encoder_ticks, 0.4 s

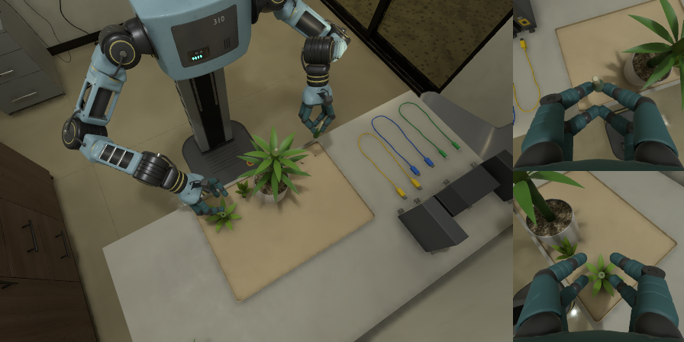R joints 21 51 -20 115 -110 70 -107, 509 -189 148, 42 51 -75, 77 -64 -1, 30, tips 19 -23 131, 19 23 131, -19 24 131, -19 -23 131. L joints 36 45 -28 132 -128 101 -55, 463 178 213, 47 -15 -87, -31 -95 0, 9, tips 18 12 129, 19 -13 130, -19 -4 127, -19 5 127. Torso joints 697. Base. Camera 777 -221 908, -36 22 -91, 50 87 1
2285,2629,1826,3360,801,2843,834,30,19,-23,131,19,23,131,-19,24,131,-19,-23,131,2463,2565,1733,3552,594,3202,1418,9,18,12,129,19,-13,130,-19,-4,127,-19,5,127,697,0,0,2048

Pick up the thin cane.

2248,2574,1769,3252,757,2754,727,30,19,-24,131,19,24,131,-19,23,131,-19,-22,130,2794,2530,1603,3434,820,3223,1391,0,18,-18,110,19,32,92,-19,32,95,-19,-29,96,696,0,0,2048
